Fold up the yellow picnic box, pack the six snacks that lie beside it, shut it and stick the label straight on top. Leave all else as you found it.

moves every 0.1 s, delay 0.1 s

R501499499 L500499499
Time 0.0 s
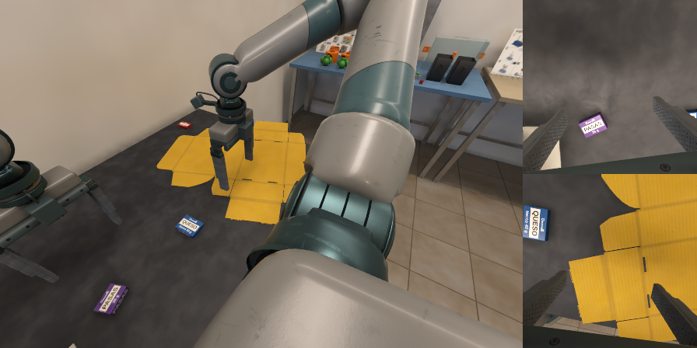C544 R479603357500600500544500590128e556500368 L404603300500600500544500590128e370546222 E436544

R501497499 L501497499
R501493499e498495501 L501493499e501495501
R500486499e498488501 L501487499e500488501
R500479499e498481502 L500479498e500481501
R500472498e499475501 L500473498e500475501
R501466498e500471499 L500466498e501470501
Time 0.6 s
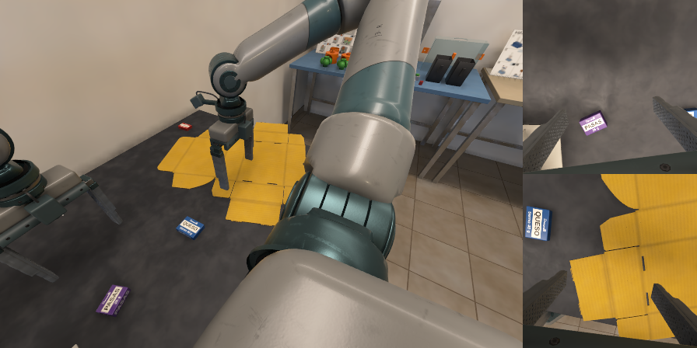C544 R479602357500600500544500590128e556499368 L404603300500600500544500590128e370545222 E436544

R501465499e500470499 L501465499e501469501
R501467499e500471500 L501467499e501470501
R501470499e499472501 L501469499e501472501
R500471499e498473501 L500470499e500472501
R500472499e498474501 L500472499e500473501
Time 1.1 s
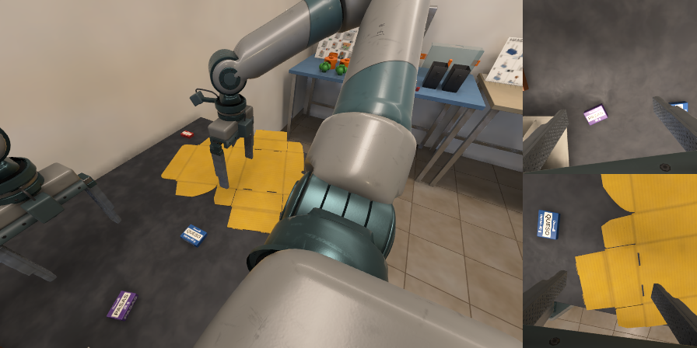C544 R480601357500600500544500590128e557498367 L404602300500600500544500590128e370544222 E436544

R500472498e498475502 L500473499e500474501
R501472498e499474502 L501472498e500474501
R501471498e499473502 L501471498e500473501
R501470499e498472501 L501470499e500472501
R501470499e498472501 L500471499e500472501
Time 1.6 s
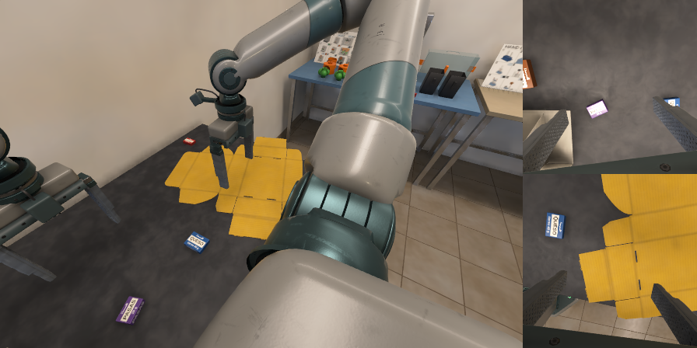C544 R480601357500600500544500590128e557498367 L404602299500600500544500590128e371544222 E436544

R500471499e498473502 L500472499e500473501
R500471499e498473502 L500471499e500473501
R500471498e498473502 L501471498e500473501
R501471498e498473501 L501471498e500473501
R501472498e498473501 L501472498e500473501
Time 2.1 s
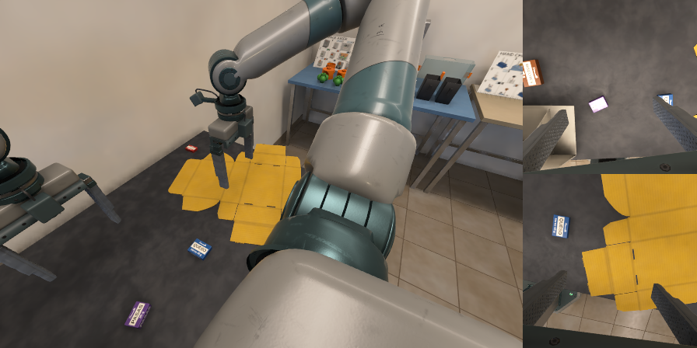C544 R479601357500600500544500590128e557499367 L404602300500600500544500590128e371544222 E436544

R501475499e498475502 L501475499e500475501
R501480499e496478504 L500480499e500479501
R501487499 L500487499
hold
hold
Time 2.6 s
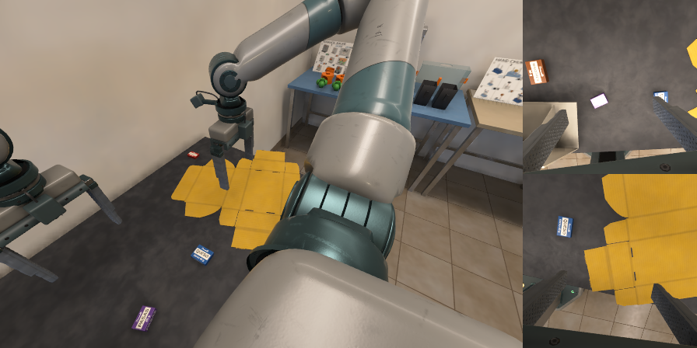C544 R480603357500600500544500590128e556500368 L404603300500600500544500590128e370546222 E436544

hold
L501498498
E509500
E531501
E562502
E595503
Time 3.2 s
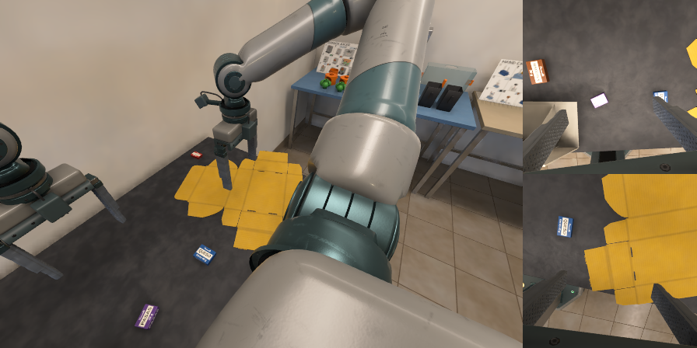C544 R488603358500600500549500587128e565500364 L409603305500600500549500587128e370546230 E440544

E623504
E645504
E657504
E659504
E650505
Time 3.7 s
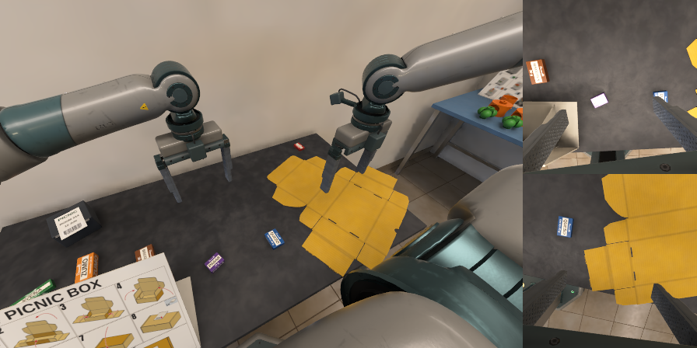C545 R572602334500600500593500536128e636500289 L478603343500600500593500536128e401546309 E479545

E631504
E604503
E570502
hold
hold
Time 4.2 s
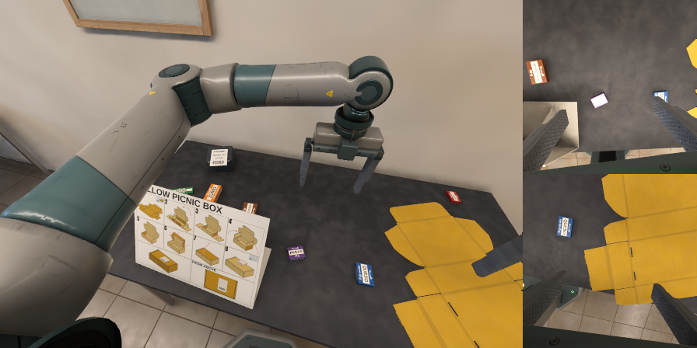C546 R619602273500600500597500477128e647499200 L547602333500600500597500477128e464545349 E513546

hold
hold
hold
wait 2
B500499500
B498495500
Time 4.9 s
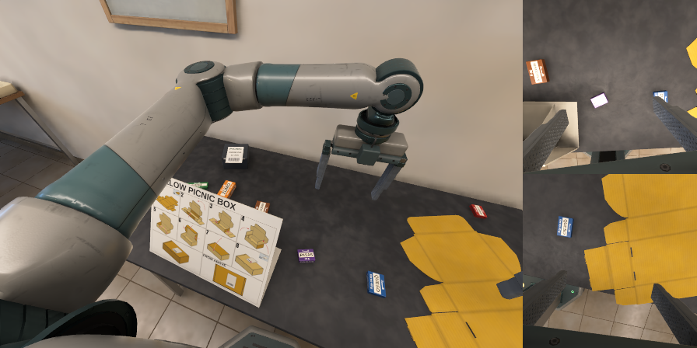C546 R621602268500600500597500474128e646499195 L550602331500600500597500474128e468545350 E515546

B496490501
B493484502
B491478502
B489473502
B488468502
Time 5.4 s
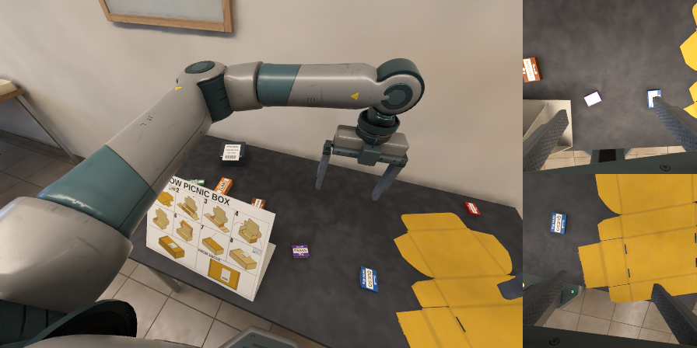C546 R621602268500600500597500474128e646499194 L551602331500600500597500474128e469545350 E515546

B486463503
B483458503
R499499499 B481454504
B480449504
B479445504
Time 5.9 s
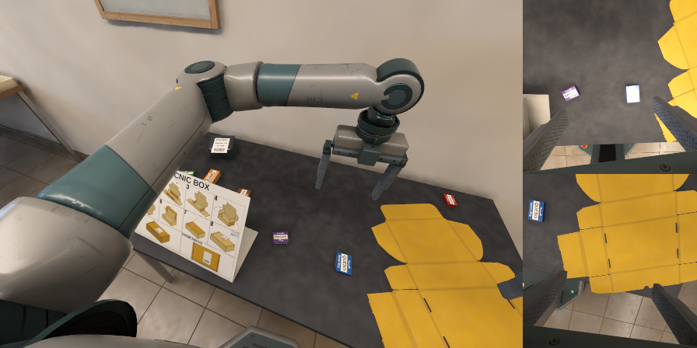C546 R621602268500600500597500474128e646499195 L551602331500600500597500474128e469545350 E515546

B478442504
B476440505
B475437505
B474434505
B474432505
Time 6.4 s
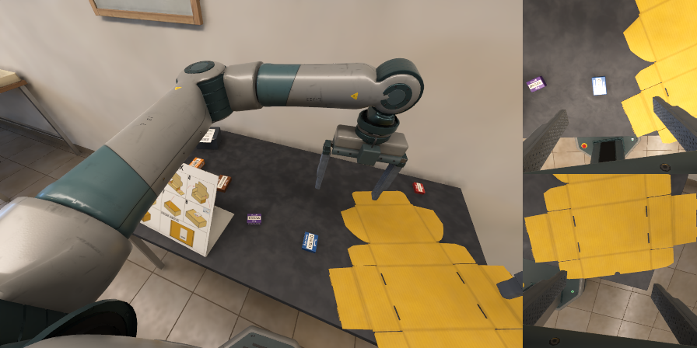C546 R621602268500600500597500474128e646499195 L550602331500600500597500474128e468545350 E515546

B473431506
B473431506
B472430506
B472430505
B473430505
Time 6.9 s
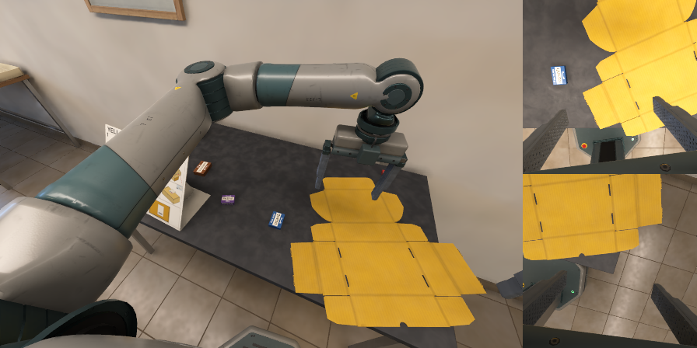C546 R621602269500600500597500474128e646499195 L550602331500600500597500474128e468545350 E515546

B473432505
B474433506
B474435506
B475437505
B476439504
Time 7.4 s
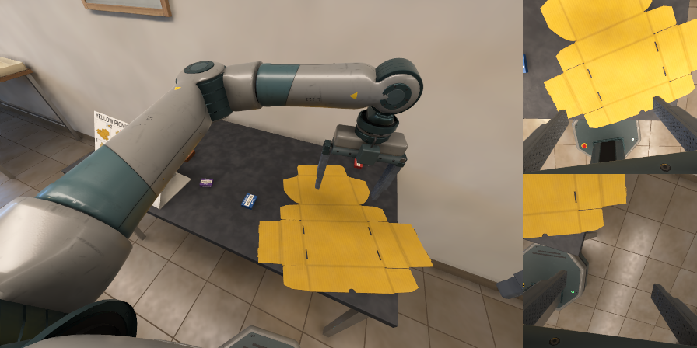C546 R620602269500600500597500474128e646499195 L550602332500600500597500474128e467545350 E515546

B478442504
B479446505
B480450504
B482454504
B484459503
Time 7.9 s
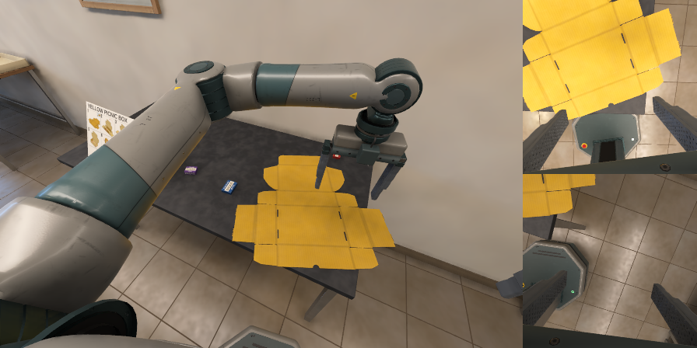C546 R620602269500600500597500474128e645499196 L550602332500600500597500474128e467545351 E515546

B486464503
B487469502
B489474502
B492479502
B494484502
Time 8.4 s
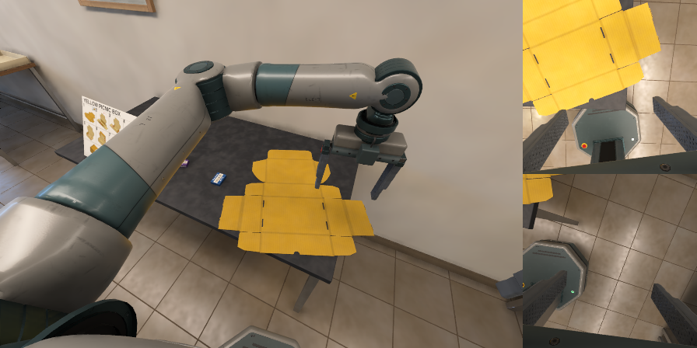C546 R620602269500600500597500474128e645499196 L550602332500600500597500474128e467545351 E515546

B496490501
hold
hold
hold
L504503476487489495492
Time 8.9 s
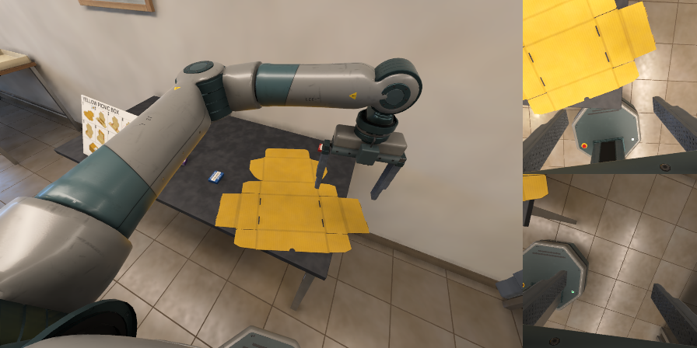C546 R620602269500600500597500474128e646499195 L550602332500600500597500474128e468545350 E515546

L511505453475478491485
L515502435463468489500
L516494432458463490492
L516483436454460493500
L518473442452458496493
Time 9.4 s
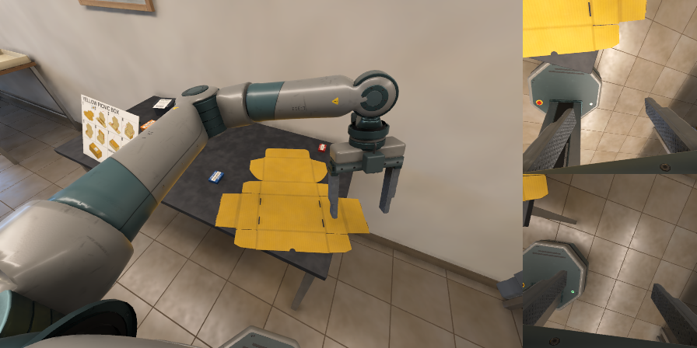C546 R620602269500600500597500474128e646499195 L555602310519590461598486516105e461562351 E515546

L520464452449457500500
L521457461448457504492
L522452474446457507500
L522449487445458509493e471540493
L522449502443458511500e469535493
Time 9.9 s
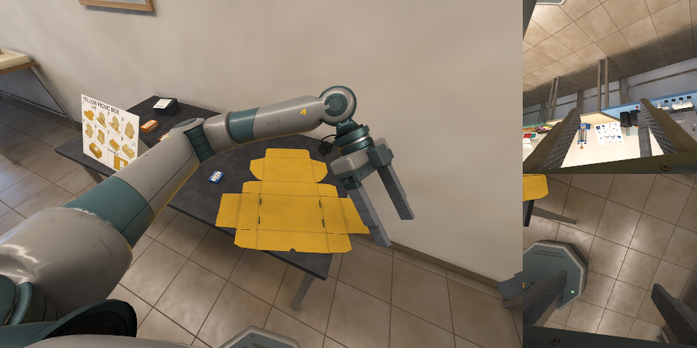C546 R621602269500600500597500474128e646499195 L564587296550553431571521567083e451580350 E515546

L521450516441458513492
L519455530440459515500
L517462542439460516493
L513471554438461517500
L509482564437462517492
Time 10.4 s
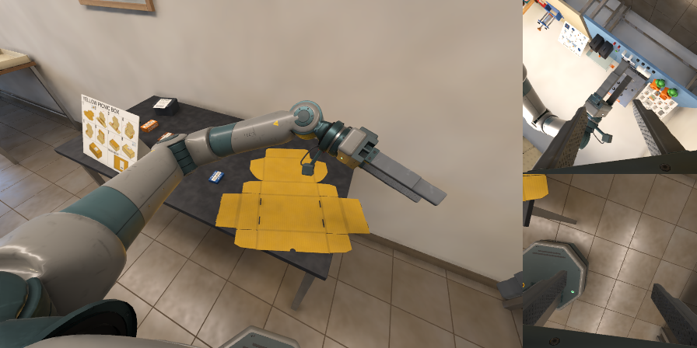C546 R621602269500600500597500474128e646499195 L573570307581513442522584550068e437588348 E515546

L503494572436462517500
L497506577436463517492
L489520579436463517500
L481533581436462517493
L470547581437461517500
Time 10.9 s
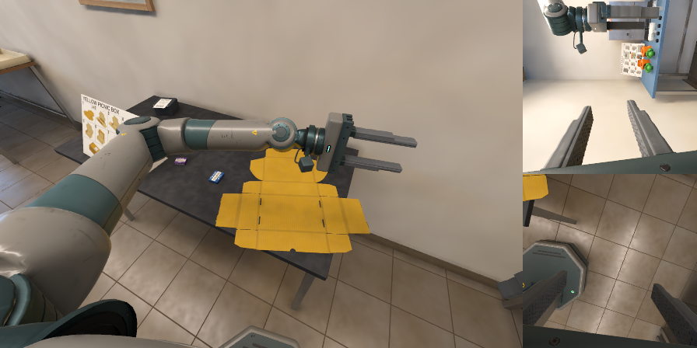C546 R621602268500600500597500474128e646499195 L573574335599502484492595468045e421568351 E515546

L460560580437459518492
L449573572438458518500
L440583562439458518493
L430591548441457519500
R500500499500500500474 L421596535442456519492e492471496
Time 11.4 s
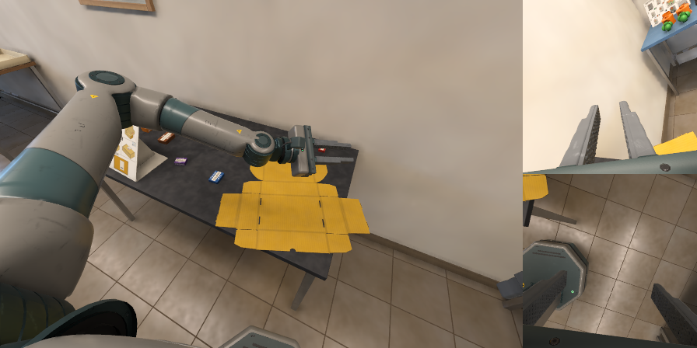C546 R621602269500600500597500474128e646499195 L554602363592530526514537408030e413549351 E515546

R503505500501502501500 L412597518444455520500e494469497
R508511501503505503469 L403597503446454521493e495472496
R510515503504507504500 L396593486449453523500e498474497
R511519503504507505475 L390589471451453525493e499478497
R509520504503507505500 L386577457455453527500e489493496
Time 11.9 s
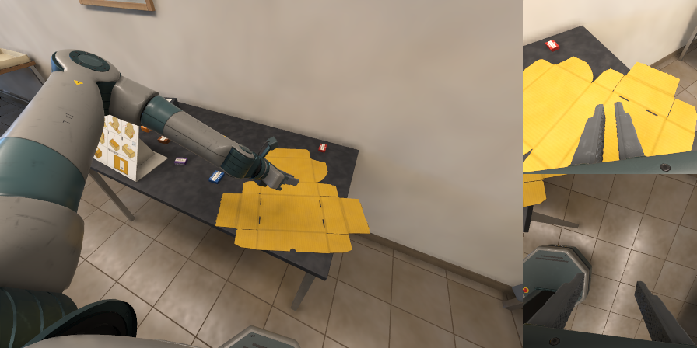C546 R624606270496600503595505468051e648504192 L516639365556576534567483428007e409540349 E515546

R508521504503506504474 L384567446458454528493e471519492
R505522506502506504500 L382555432461455531500e455544487
R503523506502505504475 L383544423463458532500e456545485
R502524508502505505500 L412533436472470525500e469535488
R501525507502504505500 L449525460483483516500e485530493
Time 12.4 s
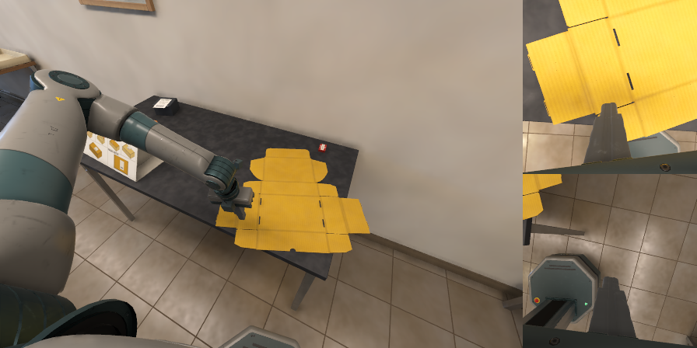C546 R627615272490599507591512461000e652512193 L472662342507600507599494488000e394551344 E515546

R501519506501503504500 L481517482
hold
hold
hold
hold
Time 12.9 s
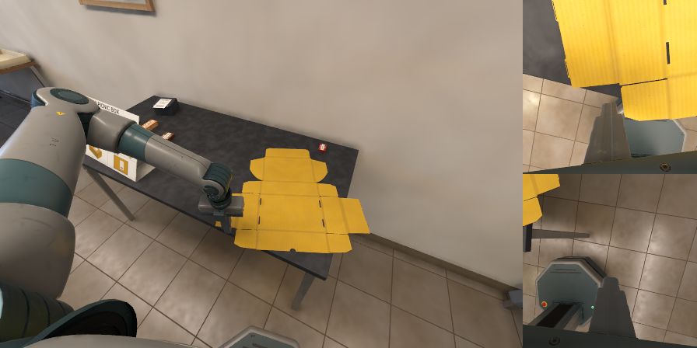C546 R627620274486599508590516459000e654516194 L466666338500600500600500494000e393556344 E515546

hold
R499499499
hold
R499499498 L500499499
R498498498 L499499498
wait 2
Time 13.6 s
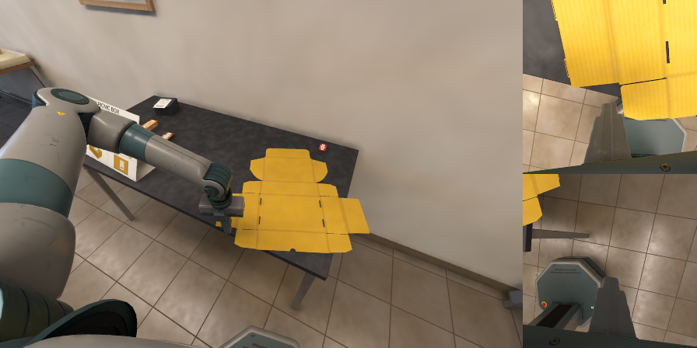C546 R627620274486599508590516459000e654516194 L467666338500600500600500494000e393556344 E515546

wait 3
R500500499
R500502499501501500500e503509497
R501506499501502501500e504514497
R502509499501502502500e506522494
R502514500500503502500e508527495
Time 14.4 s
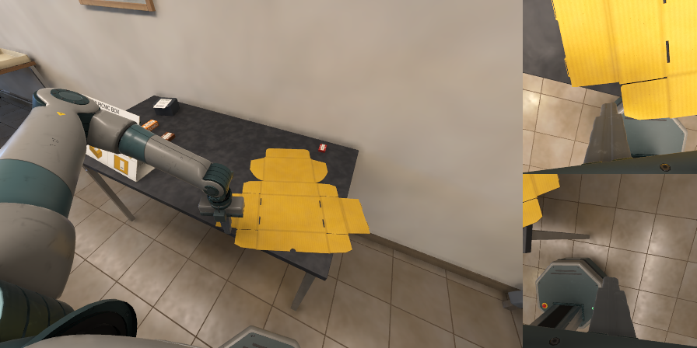C546 R627622274486599509589517458000e655519192 L467666338500600500600500494000e393556344 E515546

R501517501501503503500e508534496
R500522503501504503500e509540497
R498525505501503504500e509547499
R495529507500503505500e510554501
R492532510500502505500e509558506
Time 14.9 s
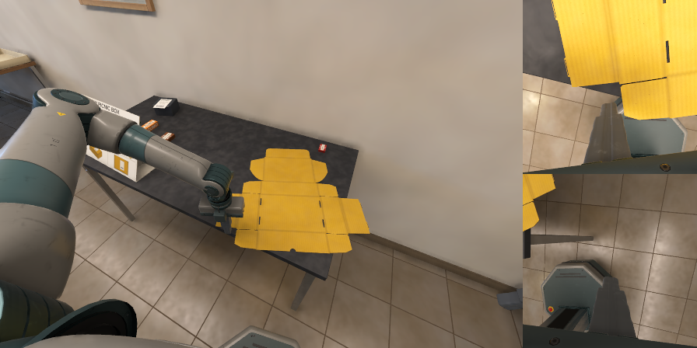C546 R627631275481598510586522454000e658534191 L467666338500600500600500494000e393556344 E515546

R488535514499501505500e509560511
R484538518499500504500
R479539522499499504500e506565524
R474539526499498504500e503564531
R469538530499496503500e500564539
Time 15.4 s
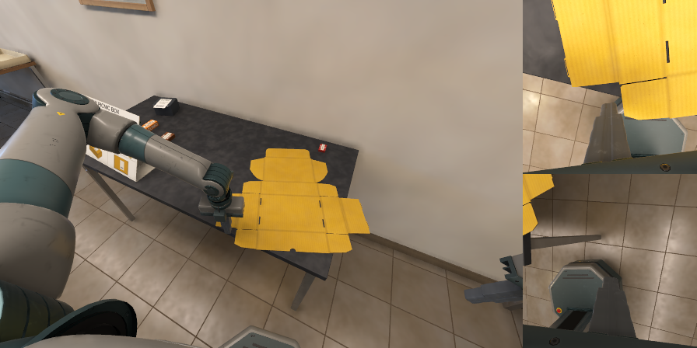C546 R622645282474596509584527454000e660557197 L467666338500600500600500494000e393556344 E515546

R464537535498494502500e498561549
R462534538498492501500e495556555
R460531540498491499500e493547561
R459526541499490497500e490541564
R459522542499489496500e487534568
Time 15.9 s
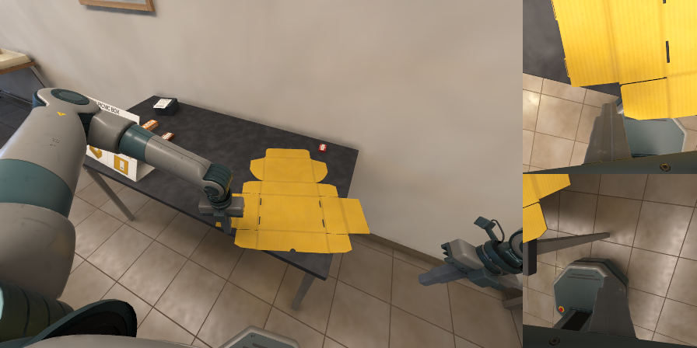C546 R607659297472596503588527462000e659579218 L467666338500600500600500494000e393556344 E515546

R460517543500488494500e484528569
R462513542500488493500e482521570
R465509541500488492500e480515569
R468506539500488491500e479509566
R472502537501488490500e478503563
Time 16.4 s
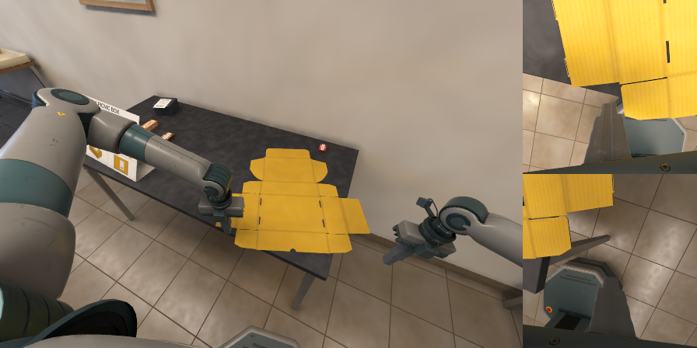C546 R593665313480598498595519477000e652587244 L467666337500600500600500494000e393556343 E515546

R475500535502489490500e478499558
R478498532502491490500e479497552
R482496528502492490500e480494547 L500499499
R485495524502493491500e482493540
R489495520502494492500e485493532
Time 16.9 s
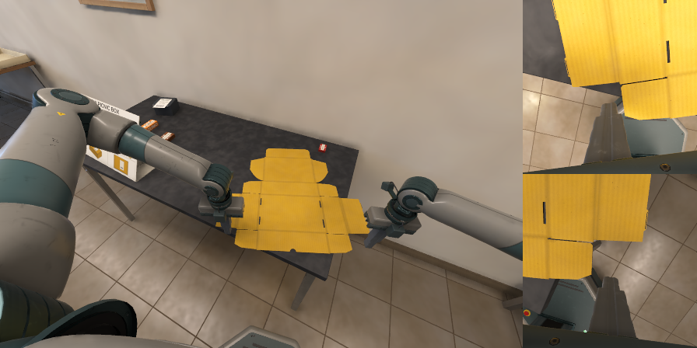C546 R585665326494600498599506490000e645586264 L467666337500600500600500494000e393556343 E515546

R491495515502495494500e488494525
R494496511e491495518
R496497506501498498500
hold
hold
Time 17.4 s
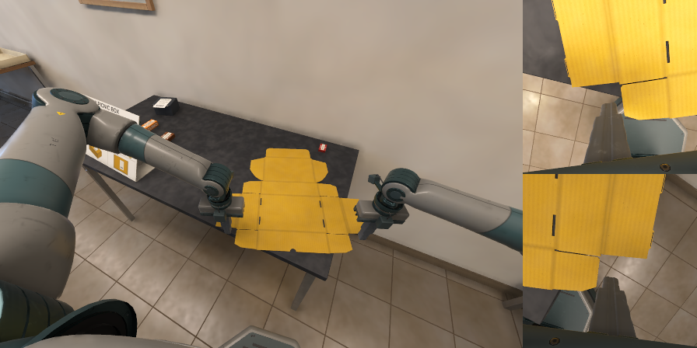C546 R582664331500600500600500494000e641584271 L467666337500600500600500494000e393556343 E515546

R500499499
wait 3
R499518499500500499500 L502514499
R498535499 L504528498500499500500
R497541499 L505533498
R496533499 L505528498
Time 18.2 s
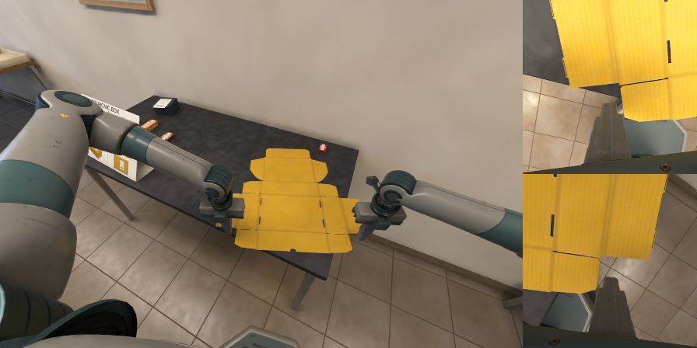C546 R582670331500600500600500494000e640588271 L467671337500600500600500494000e395561344 E515546

R493519500 L507516498
R489508499 L509507498
R491499499 L509500498
R493495500 L506497500e506498503
R490493500500502500500 L498495506500502499500e497492500
